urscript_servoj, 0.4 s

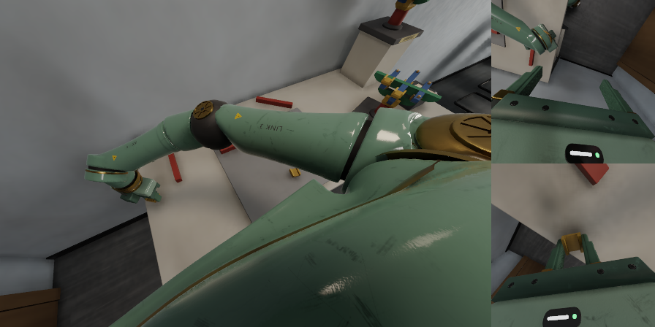R joints 80 -18 -111 48 -115 82 90, 460 117 30, 1 -1 -100, -70 -71 0, 31. L joints 140 42 -114 90 162 -120 85, 471 250 440, 0 0 -100, 0 100 0, 110. Torso joints 353. Base. Head -34 59. Camera 117 -38 575, 43 -29 -85, -57 -82 0
servoj([1.4038, -0.3152, -1.9327, 0.8343, -2.0103, 1.4261, 1.5742]) # right
rq_move(182) # right
servoj([2.4406, 0.7245, -1.9893, 1.5764, 2.8336, -2.0908, 1.4801]) # left
rq_move(0) # left
set_torso([0.353])
set_base([0.000, 0.000, 0.0000])
set_head([-0.6006, 1.0240])

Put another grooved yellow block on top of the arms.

servoj([1.5113, -0.2735, -1.9000, 0.9609, -1.9879, 1.4946, 1.6017]) # right
rq_move(206) # right
